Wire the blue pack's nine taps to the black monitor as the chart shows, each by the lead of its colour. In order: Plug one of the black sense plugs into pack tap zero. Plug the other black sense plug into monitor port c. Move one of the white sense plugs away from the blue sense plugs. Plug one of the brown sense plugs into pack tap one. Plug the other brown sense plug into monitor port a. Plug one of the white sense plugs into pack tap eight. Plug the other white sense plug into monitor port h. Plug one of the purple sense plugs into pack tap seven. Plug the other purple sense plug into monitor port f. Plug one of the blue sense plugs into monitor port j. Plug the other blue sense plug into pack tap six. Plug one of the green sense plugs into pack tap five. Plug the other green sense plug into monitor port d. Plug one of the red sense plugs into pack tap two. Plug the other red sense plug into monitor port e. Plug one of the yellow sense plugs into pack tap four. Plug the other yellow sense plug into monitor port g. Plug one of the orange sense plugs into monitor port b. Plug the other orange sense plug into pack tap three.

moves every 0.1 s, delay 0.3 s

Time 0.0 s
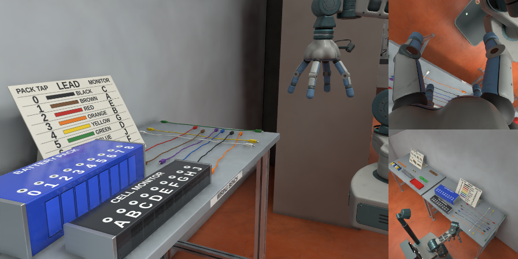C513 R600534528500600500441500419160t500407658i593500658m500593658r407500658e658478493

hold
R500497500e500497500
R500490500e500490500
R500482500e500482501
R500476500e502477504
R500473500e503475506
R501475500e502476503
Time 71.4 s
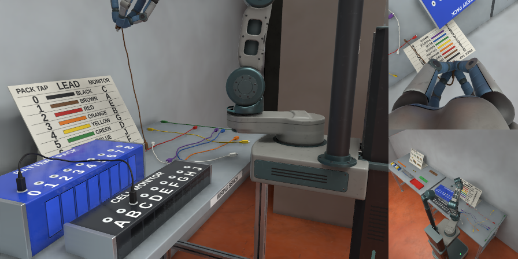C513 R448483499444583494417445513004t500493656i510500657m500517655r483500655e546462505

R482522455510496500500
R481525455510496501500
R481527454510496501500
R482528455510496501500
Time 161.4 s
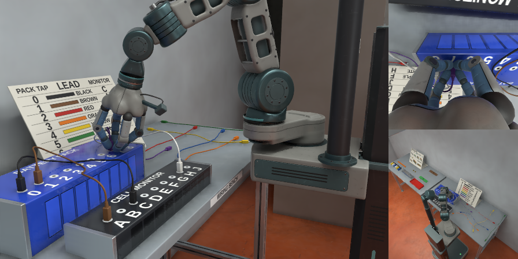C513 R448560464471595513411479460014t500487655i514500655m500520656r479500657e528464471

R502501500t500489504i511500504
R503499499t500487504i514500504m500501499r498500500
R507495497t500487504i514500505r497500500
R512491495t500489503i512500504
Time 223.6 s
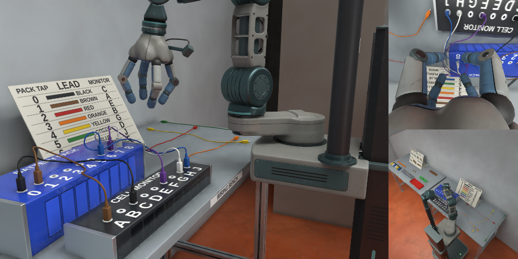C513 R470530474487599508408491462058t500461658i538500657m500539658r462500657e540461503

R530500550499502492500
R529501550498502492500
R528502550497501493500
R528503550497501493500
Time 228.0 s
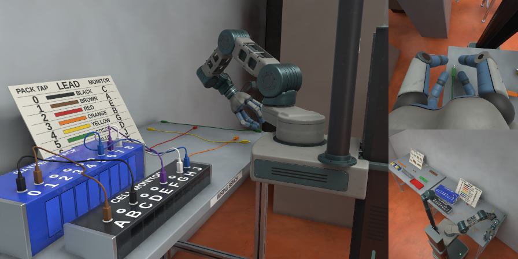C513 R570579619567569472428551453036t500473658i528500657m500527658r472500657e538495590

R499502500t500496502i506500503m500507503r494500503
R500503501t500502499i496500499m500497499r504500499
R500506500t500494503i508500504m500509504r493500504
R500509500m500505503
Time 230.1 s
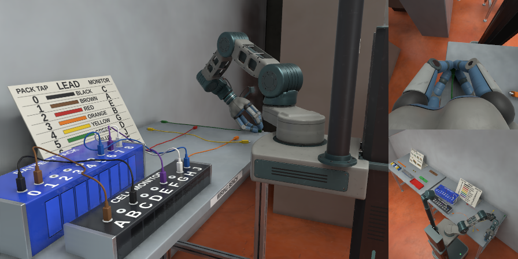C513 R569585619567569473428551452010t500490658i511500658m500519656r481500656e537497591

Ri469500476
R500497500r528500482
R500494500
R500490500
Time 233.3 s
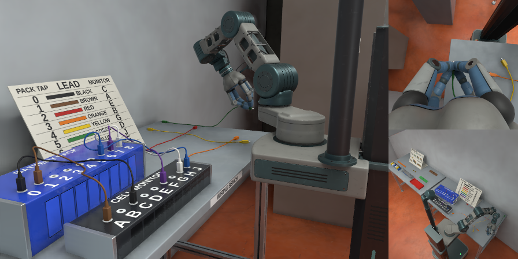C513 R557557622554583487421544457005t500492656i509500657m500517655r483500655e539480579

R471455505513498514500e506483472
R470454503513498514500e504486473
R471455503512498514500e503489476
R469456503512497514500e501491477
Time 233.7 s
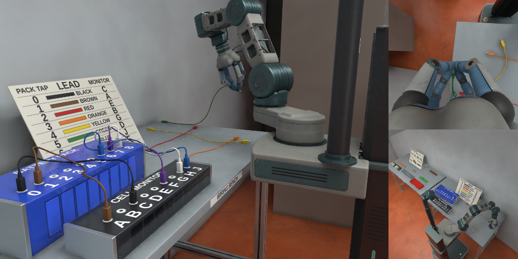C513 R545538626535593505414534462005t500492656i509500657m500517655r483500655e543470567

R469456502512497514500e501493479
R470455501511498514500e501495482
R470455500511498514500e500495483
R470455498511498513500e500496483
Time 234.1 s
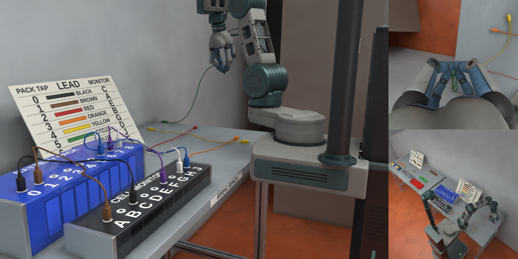C513 R531518628515596524410523464005t500492656i509500657m500517655r483500655e544465557

R470455494511498513500e499497485
R470455490511498513500e498497486
R471457486510498512500e496498484
R471458481509498512500
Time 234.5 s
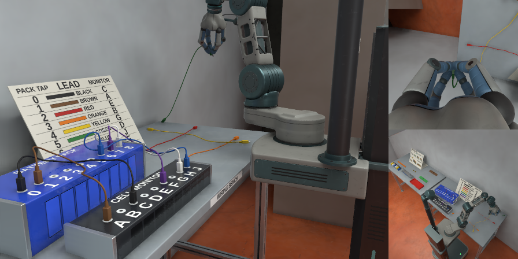C513 R518499628495592539407511464005t500492656i509500657m500517655r483500655e544463549

R471460475508498512500
R473463471507498512500
R476468465506497511500
R479473460505498510500
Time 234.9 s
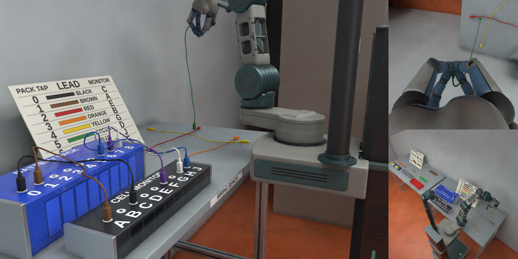C513 R505481621478583551408499462005t500492656i509500657m500517655r483500655e542462542

R482479455503498510500
R484486451501498509500e516500465
R489494449500498507500e521502462
R492501447499498506500e521504463
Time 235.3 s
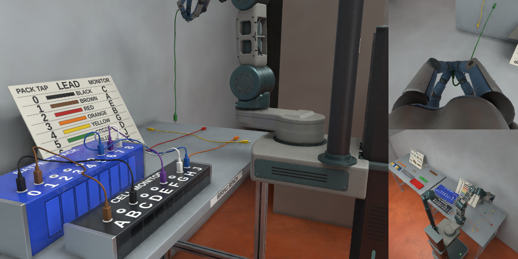C513 R495467606464574557410488459005t500492656i509500657m500517655r483500655e543461530

R492507446498498505500e521506467
R492512448497498504500e520507469
R491518450497499502500e519507471
R491522452496499501500e518507476
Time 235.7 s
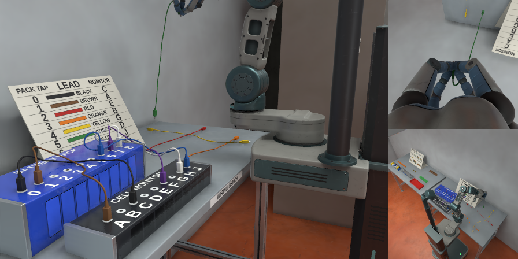C513 R489466584454569556413478456005t500492656i509500657m500517655r483500655e551462515

R490525453496499501500e517507480
R489528455496499501500e516506485
R487529455496499500500
R486529456496499499500e509503491
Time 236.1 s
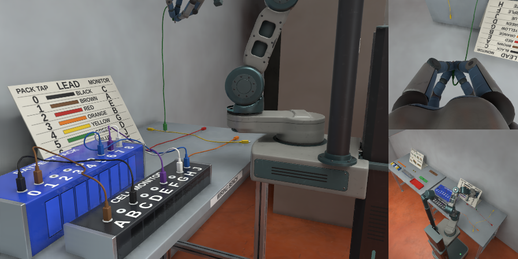C513 R485474562451569552415473456005t500492656i509500657m500517655r483500655e560465503

R485529457496499499500e505501492
R484529456496500500500
R482528456497500500500
R481527457497499500500
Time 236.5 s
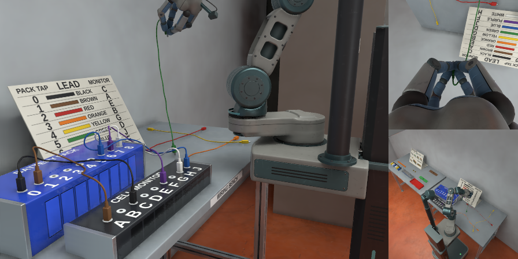C513 R479486543450572548415470456005t500492656i509500657m500517655r483500655e566468498

R481526456497499500500
R481525456497499500500
R480524455
R479524455498498501500
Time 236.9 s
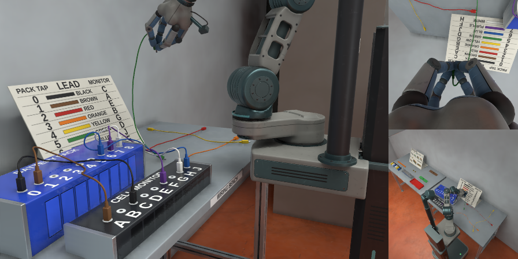C513 R471498524450574545415468458005t500492656i509500657m500517655r483500655e565467497

R480523455497498502500
R480522456497498502500
R479521455498498502500
R479522454498498502500
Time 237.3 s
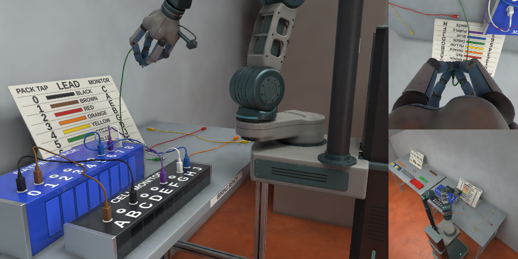C513 R462509505449574543416466458005t500492656i509500657m500517655r483500655e558464493

R480521454497497503500
R480521455497497503500
R480521455497497503500
R480523454497497504500
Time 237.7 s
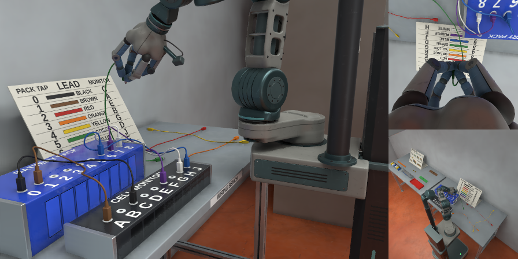C513 R453518485446574539418463457005t500492656i509500657m500517655r483500655e549461486

R482525456497498504500
R485528458497497503500
R488531463498497503500
R491533470498498502500
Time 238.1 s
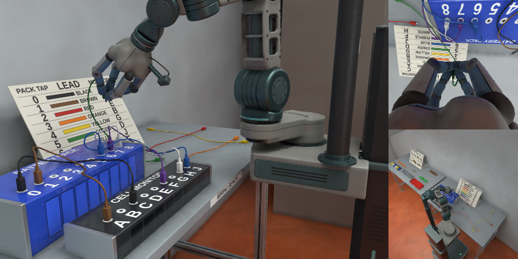C513 R445528465441573535421457456005t500492656i509500657m500517655r483500655e540461475

R494531478
R497528486499499501500
R499523492
R501518495
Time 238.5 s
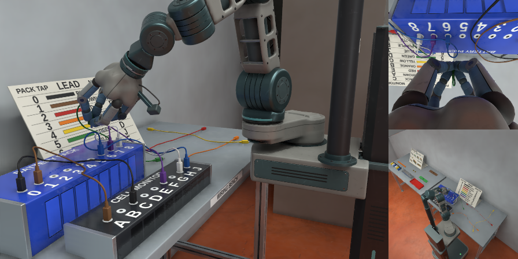C513 R440542450438572531423454455005t500492656i509500657m500517655r483500655e531464463

R501512497
R500506498
R500502500
hold
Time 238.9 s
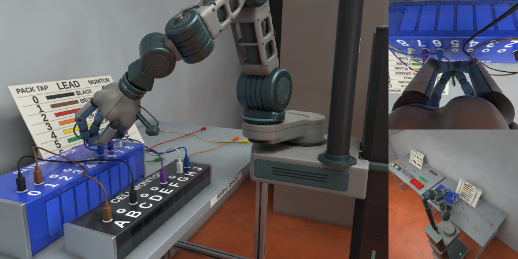C513 R439551447438572531424453455005t500492656i509500657m500517655r483500655e527466458

hold
hold
R500500500
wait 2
R501502500499500499500
R502505500
R502506500499500498500
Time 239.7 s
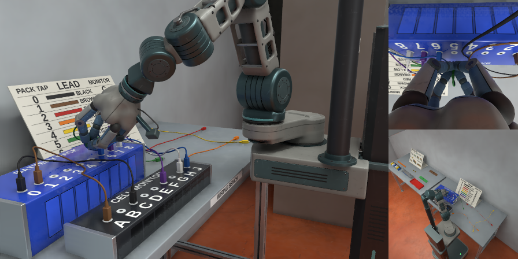C513 R439552446437572531424453455005t500492656i509500657m500517655r483500655e527467457

R502505499
R501505500499500499500
R501505500500500499500
R500505500
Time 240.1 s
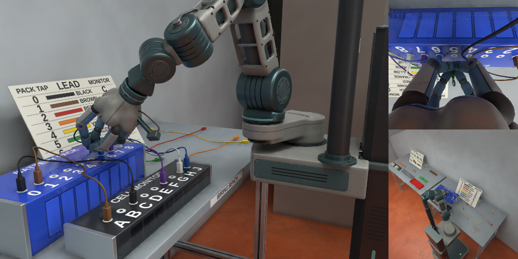C513 R440554446439574530423454456005t500492656i509500657m500517655r483500655e526467457

R500505499
R500504500
R500504500
R500503500
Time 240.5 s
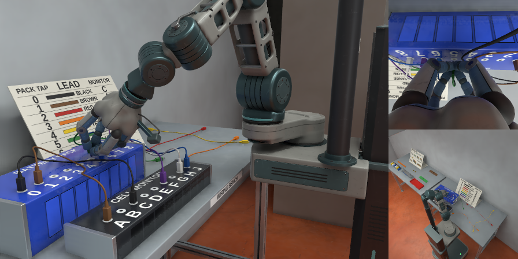C513 R440557446440574530423455456005t500492656i509500657m500517655r483500655e525467457

R500503500499500499500
R500503501499500498500
R500503502498500495500
R500503501497500492500
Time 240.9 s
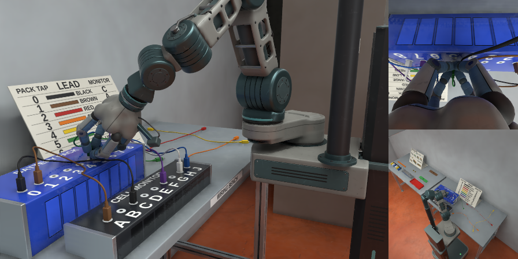C513 R440558446440574529423455456005t500492656i509500657m500517655r483500655e525468456

R500504501496500489500
R499505501495500487500
R499507502495500487500
R500508502495500488500
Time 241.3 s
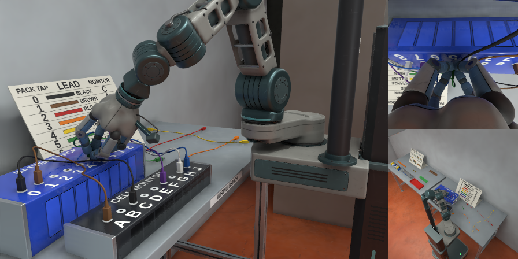C513 R440559446446580527419459457005t500492656i509500657m500517655r483500655e524468458

R500507501497500492500
R500506501499499495500
hold
R500507501500500498500
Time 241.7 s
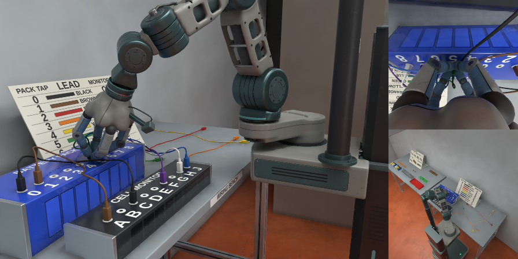C513 R440559446458588521414469460005t500492656i509500657m500517655r483500655e520468462

hold
hold
hold
hold
hold
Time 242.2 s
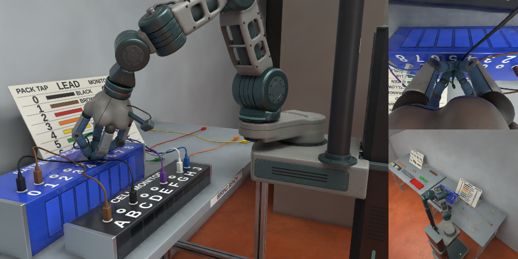C513 R440559446459589521414470460005t500492656i509500657m500517655r483500655e520468463

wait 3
R499501500500500500500
hold
R499501500
hold
R500500500500500500500
hold
hold
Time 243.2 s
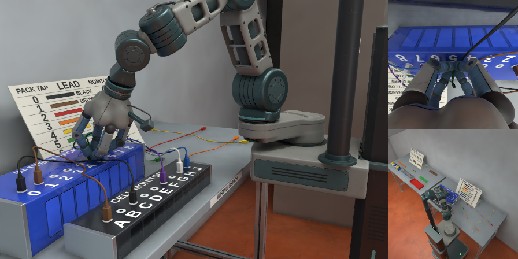C513 R440559446459589521414470460005t500492656i509500657m500517655r483500655e520468463

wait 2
R500502500500500499500t500516490i473500481m500475485r525500485
R501506501500500498500t500503496i489500491m500487493r513500493
R501507501500500497500t500490501i507500499m500500501r500500501
Rt500487502i512500501m500504502r496500502
Rm500504502r496500502
Rt500490503i511500503m500504502r496500502
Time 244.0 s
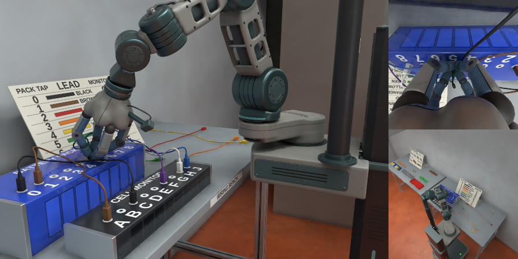C513 R440559446459589521414470460006t500492656i509500657m500517655r483500655e520468462

Rt500488504i513500504m500503501
Rt500487504i514500504m500501500
R501504501t500486505i516500505
R501503501t500484505i517500506r498500500
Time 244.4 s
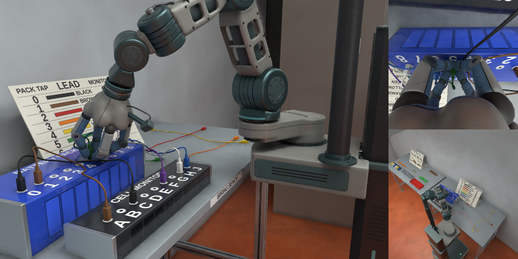C513 R440560446460589521413471460015t500487654i512500654m500521658r479500657e519468462

R504499499t500482506i519500506m500501500r497500500
R508496497t500482506i519500506
R515491494500499499500i517500505r497500500
R521486492t500488503i514500504m500503500r497500500
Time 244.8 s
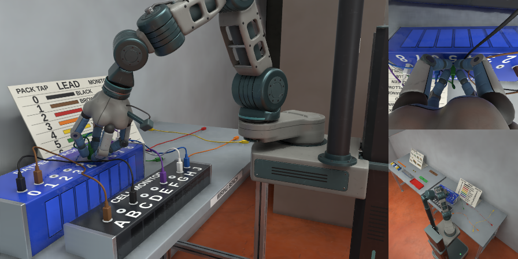C513 R440559446460589521413471460020t500483655i517500654m500522658r478500658e519468463

R521478495499499498500t500486499i518500500m500514500r487500500
R518470502498498496500t500494498i507500498m500515500r487500500
R512463514496496492500t500499497i501500497
R507459523494493487500i496500498
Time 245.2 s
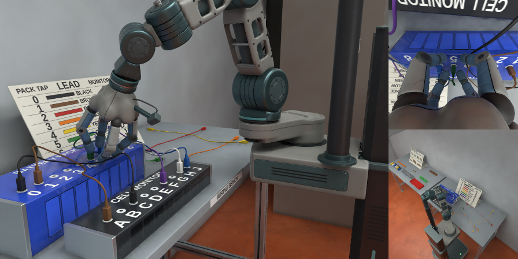C513 R446555443461590520413472459039t500465661i535500660m500523658r474500658e524466464

R505461532493491483500
R505467538493490481500
R506475545494490481500t500501500
R507483550496489481500
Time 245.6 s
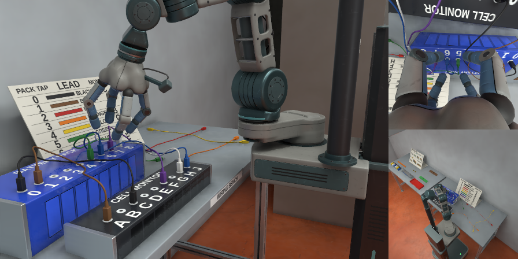C513 R452541447470595513413479455058t500460658i541500658m500538658r462500658e531463473

R508490554498489481500i499500500
R508495555500490482500
R507498551501491485500
R507501544501491487500
